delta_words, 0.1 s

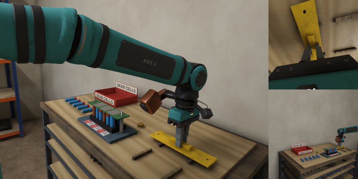R 172 329 577, 0 100 0, -75 0 -66, 17. Base. Camera 377, 1 26 97, 100 -5 0

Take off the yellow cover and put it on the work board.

R down 2 close 9 B500500500
